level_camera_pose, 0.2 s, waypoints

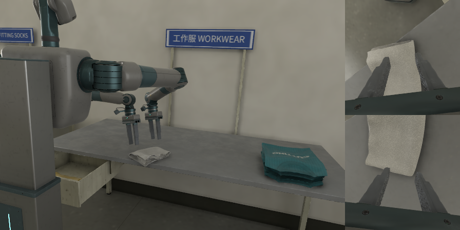R -85 479 1461, 16 97 -18, -66 24 71, 54. L -210 479 1343, 16 97 -18, -66 24 71, 53. Base. Camera 1375, 1 22 98, 100 -5 0
R479620615516597482434524571054 L448620586516597482434524571053 B500500500

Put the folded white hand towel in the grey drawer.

R478620616516597483434524571054 L447620586516597483434524571053 B500502500
